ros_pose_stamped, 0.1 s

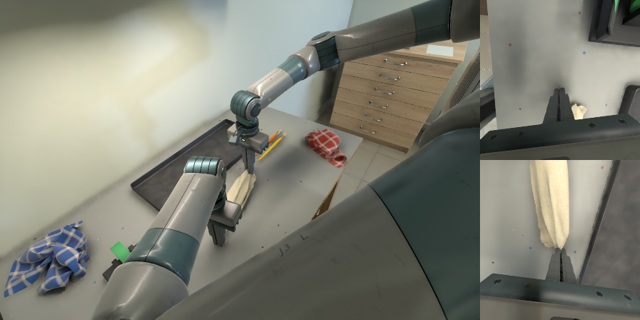R 551 61 795, 1 -3 -100, 100 3 1, 3. L 457 332 794, 1 0 -100, 97 24 1, 3. Base. Camera 194 531 1378, 48 -56 -67, -79 -61 -5
right_pose: {position: {x: 0.5515, y: 0.0611, z: 0.7954}, orientation: {x: 0.696, y: 0.718, z: -0.010, w: 0.015}}
right_gripper: {position: 0.0026}
left_pose: {position: {x: 0.4571, y: 0.3318, z: 0.7940}, orientation: {x: 0.616, y: 0.788, z: 0.002, w: 0.003}}
left_gripper: {position: 0.0028}
base: {forward: 0.0000, left: 0.0000, turn_left: 0.000}

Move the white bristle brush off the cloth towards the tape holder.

right_pose: {position: {x: 0.5519, y: 0.0604, z: 0.7948}, orientation: {x: 0.696, y: 0.718, z: -0.010, w: 0.016}}
right_gripper: {position: 0.0000}
left_pose: {position: {x: 0.4552, y: 0.3399, z: 0.7938}, orientation: {x: 0.616, y: 0.788, z: 0.002, w: 0.001}}
left_gripper: {position: 0.0001}
base: {forward: 0.0000, left: -0.0002, turn_left: -0.001}
